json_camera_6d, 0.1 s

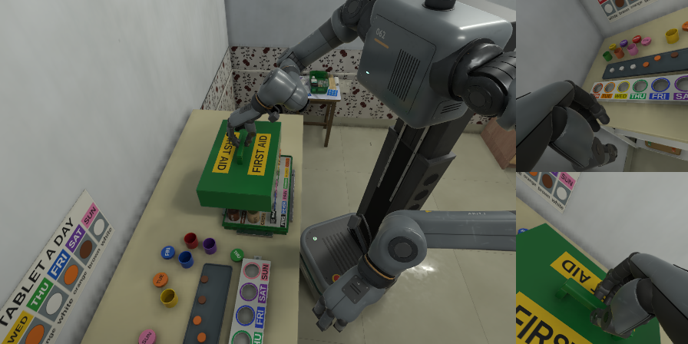R -50 -92 902, 1 69 72, -100 -6 8, 10, tips 16 34 123, 25 60 124, 6 59 124, -13 42 56. L 157 288 602, 3 68 73, 80 -45 39, 29, tips 17 -24 124, 26 -70 125, 6 -69 125, -13 -40 66. Base. Camera 833, -2 -69 -73
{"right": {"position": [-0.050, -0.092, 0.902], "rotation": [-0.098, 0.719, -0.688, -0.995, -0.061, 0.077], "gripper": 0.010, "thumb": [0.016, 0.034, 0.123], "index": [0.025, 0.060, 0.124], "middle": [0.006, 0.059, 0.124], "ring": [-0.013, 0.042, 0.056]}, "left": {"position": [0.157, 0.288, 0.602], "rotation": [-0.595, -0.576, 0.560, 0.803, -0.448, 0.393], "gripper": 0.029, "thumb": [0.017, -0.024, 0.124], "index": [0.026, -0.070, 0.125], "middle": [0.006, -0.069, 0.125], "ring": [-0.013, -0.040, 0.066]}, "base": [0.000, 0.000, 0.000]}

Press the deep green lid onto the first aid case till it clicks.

{"right": {"position": [-0.011, -0.089, 0.899], "rotation": [-0.098, 0.721, -0.686, -0.995, -0.057, 0.082], "gripper": 0.000, "thumb": [0.020, 0.063, 0.110], "index": [0.024, 0.046, 0.119], "middle": [0.006, 0.044, 0.117], "ring": [-0.013, 0.042, 0.056]}, "left": {"position": [0.157, 0.289, 0.602], "rotation": [-0.594, -0.577, 0.560, 0.804, -0.447, 0.392], "gripper": 0.029, "thumb": [0.017, -0.024, 0.124], "index": [0.026, -0.070, 0.125], "middle": [0.006, -0.069, 0.125], "ring": [-0.013, -0.040, 0.066]}, "base": [0.000, 0.000, 0.000]}
